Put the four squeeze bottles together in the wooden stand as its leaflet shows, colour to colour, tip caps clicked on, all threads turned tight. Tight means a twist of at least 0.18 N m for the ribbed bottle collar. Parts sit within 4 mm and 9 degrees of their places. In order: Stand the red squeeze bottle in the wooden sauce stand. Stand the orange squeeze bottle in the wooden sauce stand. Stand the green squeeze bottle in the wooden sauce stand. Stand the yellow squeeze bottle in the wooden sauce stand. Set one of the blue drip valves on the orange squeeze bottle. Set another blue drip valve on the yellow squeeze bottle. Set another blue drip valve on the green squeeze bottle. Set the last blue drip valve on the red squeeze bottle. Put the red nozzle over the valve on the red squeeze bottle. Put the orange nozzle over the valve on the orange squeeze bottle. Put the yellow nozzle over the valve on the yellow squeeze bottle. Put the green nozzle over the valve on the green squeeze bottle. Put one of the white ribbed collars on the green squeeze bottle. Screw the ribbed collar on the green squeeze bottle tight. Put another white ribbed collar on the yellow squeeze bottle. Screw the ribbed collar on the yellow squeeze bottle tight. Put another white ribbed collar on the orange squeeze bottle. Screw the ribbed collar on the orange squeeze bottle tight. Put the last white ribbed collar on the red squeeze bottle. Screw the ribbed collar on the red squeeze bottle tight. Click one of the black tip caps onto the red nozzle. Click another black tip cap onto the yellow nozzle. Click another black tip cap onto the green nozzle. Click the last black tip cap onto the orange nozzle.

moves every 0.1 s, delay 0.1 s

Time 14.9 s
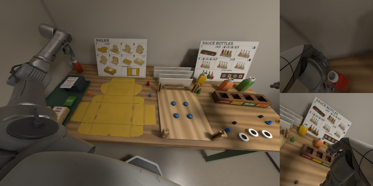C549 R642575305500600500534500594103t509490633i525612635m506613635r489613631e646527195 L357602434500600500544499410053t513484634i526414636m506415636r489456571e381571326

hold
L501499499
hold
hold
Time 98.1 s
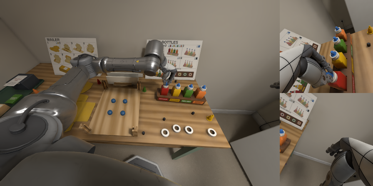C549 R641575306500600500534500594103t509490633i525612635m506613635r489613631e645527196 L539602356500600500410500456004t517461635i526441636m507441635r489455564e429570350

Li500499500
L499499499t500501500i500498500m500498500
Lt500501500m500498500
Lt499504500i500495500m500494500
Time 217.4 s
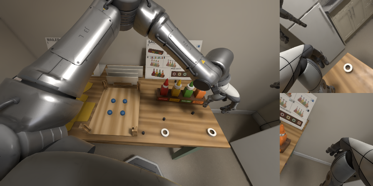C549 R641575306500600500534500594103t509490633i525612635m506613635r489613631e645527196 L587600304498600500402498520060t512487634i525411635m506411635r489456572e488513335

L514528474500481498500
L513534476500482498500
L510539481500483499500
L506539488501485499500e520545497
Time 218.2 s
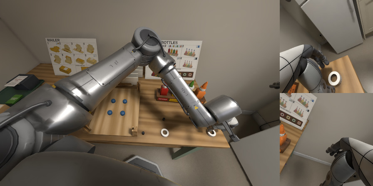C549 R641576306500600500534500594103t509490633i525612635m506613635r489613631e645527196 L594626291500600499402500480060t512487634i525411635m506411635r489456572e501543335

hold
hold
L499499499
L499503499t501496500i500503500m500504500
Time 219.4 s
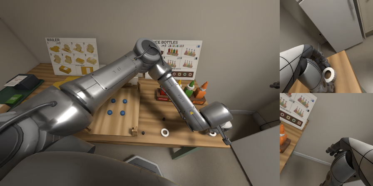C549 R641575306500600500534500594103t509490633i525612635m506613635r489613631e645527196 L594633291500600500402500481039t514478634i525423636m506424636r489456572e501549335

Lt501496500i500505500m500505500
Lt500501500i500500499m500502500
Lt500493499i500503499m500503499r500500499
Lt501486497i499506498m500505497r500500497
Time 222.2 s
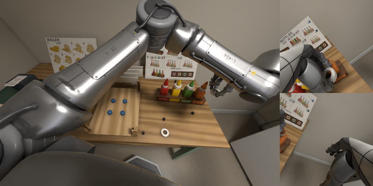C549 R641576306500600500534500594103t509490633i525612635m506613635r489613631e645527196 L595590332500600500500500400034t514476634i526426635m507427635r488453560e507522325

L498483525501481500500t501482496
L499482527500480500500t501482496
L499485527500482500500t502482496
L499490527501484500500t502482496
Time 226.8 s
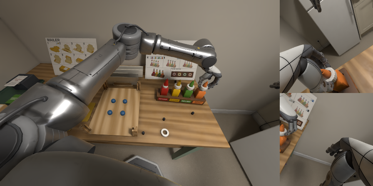C549 R641576306500600500534500594103t509490633i525612635m506613635r489613631e645527196 L596604349499600498403499522034t514476634i526426635m507427635r488453560e487544344

L499501499500543500500t502480495
L499500498500537500500t502480495
L498501498499529500500t502480495
L497501498499520500500t502480495
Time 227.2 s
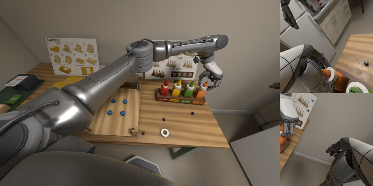C549 R641576306500600500534500594103t509490633i525612635m506613635r489613631e645527196 L596604349498600498427500569034t514476634i526426635m507427635r488453560e501551335

L497501498500511501500t502480495
Lt502480495
Lt502480495
Lt502480495
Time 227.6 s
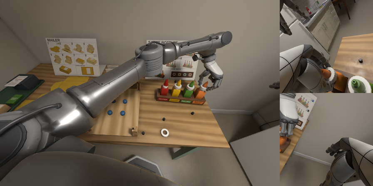C549 R641576306500600500534500594103t509490633i525612635m506613635r489613631e645527196 L596604349498600498434500575034t514476634i526426635m507427635r488453560e506551331

L498499499500500500500t502480495
Lt502480495
Lt502480495
Lt502480495
Lt502480495
Lt502480495i499510498
Lt502480495
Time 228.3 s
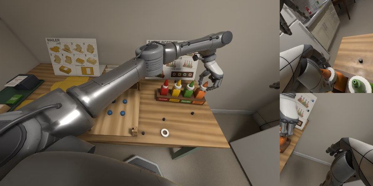C549 R641576306500600500534500594103t509490633i525612635m506613635r489613631e645527196 L596604349498600498434500575034t514476634i526426635m507427635r488453560e507551331

Lt502480495
Lt502482496i498509498m500508497
L498500498500499500500t501492499i499504499m500504499
L497501499500497500500t500501500i500499500m499500500
L497501499501497500500m500499500
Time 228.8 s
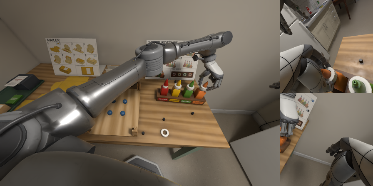C549 R641576306500600500534500594103t509490633i525612635m506613635r489613631e645527196 L596604349497600497433500574035t514478634i526426635m507426635r488453560e506551332

L497501499501498500500i500499500
L498499499501488500500t500501500i500499500m500499500
L498499500501473500500i500498500m500498500
L496498500501461499500t499503500i500497500m500496500e456492529
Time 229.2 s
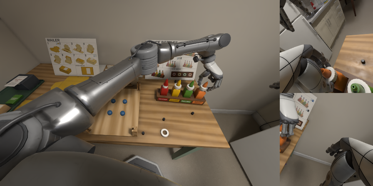C549 R641576306500600500534500594103t509490633i525612635m506613635r489613631e645527196 L596604349497600499420498560039t514479634i526423635m507425636r488453560e497551338

L496498499500456498500t500502500i500497500m500497500e461476522
L497498498500454498500t500501500e471463512
L498499498500456498500t500499500
L498499497501459498500i500499500m500498500r500502505e495464497
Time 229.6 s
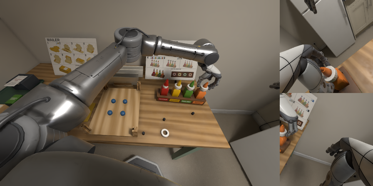C549 R641576305500600500534500594103t509490633i525612635m506613635r489613631e645527195 L596604349499600498400499501043t514480634i526420635m507422636r488453560e485538344

L498499498501458499500t500499500i499499500r500501505
L498499498500456499500r500501506
L498499499501453499500r501501506e518494490
L498499499501448500500
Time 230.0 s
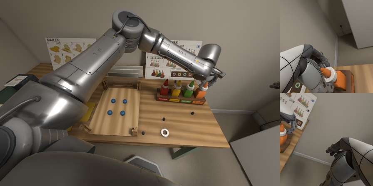C549 R641576306500600500534500594103t509490633i525612635m506613635r489613631e645527196 L596604349500600498419499442044t514480634i525419635m507420636r489455568e487530341

L499498498501445500500r500501504e540496477
L500499498502443501500r500501502
L500498498502444502500
L499499498501450502500e547509465
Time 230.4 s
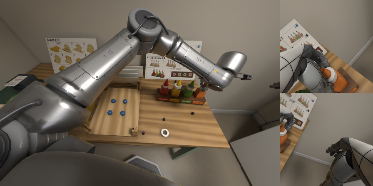C549 R641576306500600500534500594103t509490633i525612635m506613635r489613631e645527196 L596604349501600499485499401044t514480634i525419635m507420636r489457571e503530331

L499498498501458502500
L498498498501468502500
L498499498501478501500
L498499499501489501500
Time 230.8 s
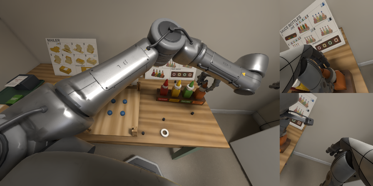C549 R641576306500600500534500594103t509490633i525612635m506613635r489613631e645527196 L596604349501600500533499406044t514480634i525419635m507420636r489457571e515534321

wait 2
L498499499500500500500
hold
Li500501500m500501500
Lt501497500i500504500m500504500
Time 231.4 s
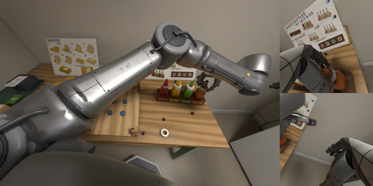C549 R641576306500600500534500594103t509490633i525612635m506613635r489613631e645527196 L596604348500600500536500407044t514480634i525419635m507420636r489457571e516535320

L498499499500502500500t501496500i500505500m500506500
L498499499500503500500t501496500i500505500m500506500
Lt500500501i500505500m500502500
Li500501500m500502499
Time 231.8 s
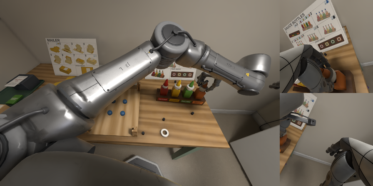C549 R641576306500600500534500594103t509490633i525612635m506613635r489613631e645527196 L596604348500600500533500406037t514478634i525425636m507425636r489457571e516535320

Lt501491498i500503499m500505498r500500499
L499499499500510500500t502482496i499506498m500508497r500500497
L499499499500525500500t502478495i499509498m500510497e481489515
L497498500500540499500t501481496i499510498r500500497
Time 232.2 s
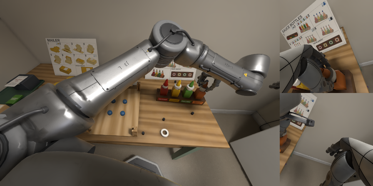C549 R641576306500600500534500594103t509490633i525612635m506613635r489613631e645527196 L596604348499600500518500402034t514476634i525425635m507425635r489457569e512532323

L497498500500550499500t501480496i499511498m500511497r500500497
L498499500499555499500t501480495r500500497e456496533
L498499500499557500500t502480495r500500497
L498499499499558499500t502480495r500499497e459505526
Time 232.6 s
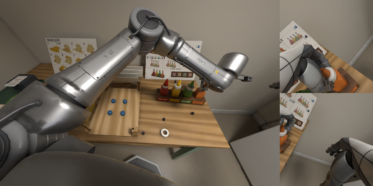C549 R641576306500600500534500594103t509490633i525612635m506613635r489613631e645527196 L596605348498600500437499422034t514476634i526426636m507426636r489456565e495529336

L498499499499557499500t502480495r500499497
L498499500499552499500t502480495r500499497e478502511
L498499501499545499500t502480495e491499504
L498498501499540499500t502480495r500499498
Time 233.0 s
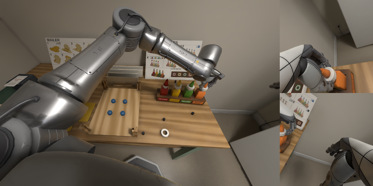C549 R641576305500600500534500594103t509490633i525612635m506613635r489613631e645527196 L596604348499600501403499476034t514476634i526426636m507426636r489455562e486529341

L499498501499539499500t502480495e500533507
L499498500499540500500t502480495r500498499e506557507
L498499500499542500500t502480495
L498499500499541500500t502480495
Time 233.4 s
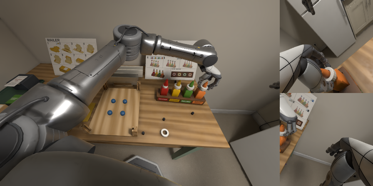C549 R641577305500600500534500594103t509490633i525612635m506613635r489613631e645527195 L596605349500600501408500539034t514476634i526426636m507426636r489453560e487546343

L498499499499540500500t502480495
L498499498499533500500t502480495
L498499498499525501500t502480495
L498499498500514501500t502480495
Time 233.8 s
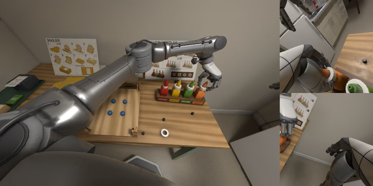C549 R641577305500600500534500594103t509490633i525612635m506613635r489613631e645527196 L596605349500600500433500574034t514476634i526426636m507426636r489453560e500552336

Lt502480495
L497499499t502482496i498509498m499509497
Lt501486497i499507498m499507498
Lt501486497
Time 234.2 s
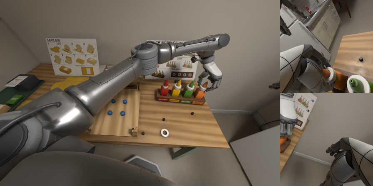C549 R641576306500600500534500594103t509490633i525612635m506613635r489613631e645527196 L596605349500600500434500575034t514476634i526425636m506426636r489453560e502552334

Lt501486497
Lt501486497
L497499498t501486497
Lt501486497
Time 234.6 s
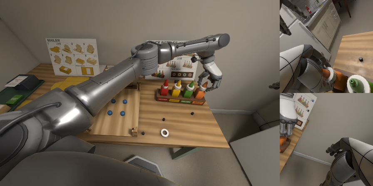C549 R641577306500600500534500594103t509490633i525612635m506613635r489613631e645527196 L596605349500600500434500575034t514476634i526425635m506426636r489453560e502552334

Lt501485497
Lt501485497
Lt501485497
Lt501492499i499504500m500504499
L498499499500498500500t500499500i500501500m500501500
Lt500501500i500499500m500499500
L498499499500498500500
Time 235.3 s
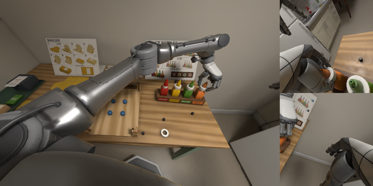C549 R641577306500600500534500594103t509490633i525612635m506613635r489613631e645527196 L596605349500600500433500574036t514478634i526425636m506426636r489453560e501552335

L498499499500491500500t500500499i500499500m500499500
L498499500501477500500t500501500i500499500m500499500
L497499500501465500500t499504500i500496500m500496500e463488521
L497498499500459499500t499503500i500495500e465471517
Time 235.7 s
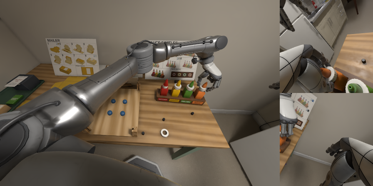C549 R641577306500600500534500594103t509490633i525612635m506613635r489613631e645527196 L595605349499600501418499558039t514479634i526423636m506424636r489453560e491550341

L498498498500456499500t500501500
L499498498500456499500i500499500m500499500r500501501
L499499497500458498500t500499500m500498500r500502505
L498499497500458498500t500499500r500503507e498492500
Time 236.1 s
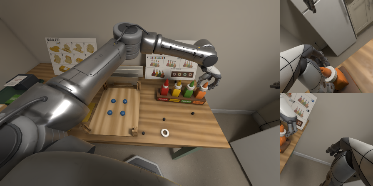C549 R641576305500600500534500594103t509490633i525612635m506613635r489613631e645527196 L596604349498600500400498499045t513481634i526419636m506420636r489454561e484533343

L498499498500453499500t500499500m500499499r500502507e505510500
L498500500501447499500r500501506
L500499499501444500500t500499500
L501498498501443500500
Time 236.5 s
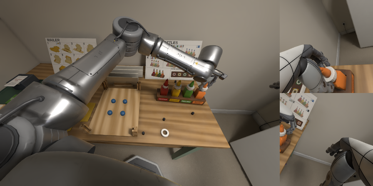C549 R641576306500600500534500594103t509490633i525612635m506613635r489613631e645527195 L595605348500600499424499435044t514480634i526419636m506419635r489457570e489536341

L501497498502443500500r500500501e548499471
L499498499502445501500
L498498499501450501500e547506466
L498499499501458501500e542505466
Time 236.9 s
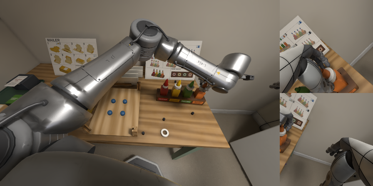C549 R641576306500600500534500594103t509490633i525612635m506613635r489613631e645527196 L596605349501600499493499400044t514479634i526419636m506419635r489457571e506536330

L498499499501468502500
L498498498501478502500
L498498498501488501500
hold
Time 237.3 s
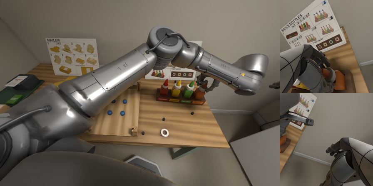C549 R641576306500600500534500594103t509490633i525612635m506613635r489613631e645527196 L595605348500600499534499406044t514479634i526419636m506419635r489457571e515538322

hold
Li499501500
L499499499500502500500t501496500i499505500m501503500
L499499499500503500500t501495500i500506500m501504500
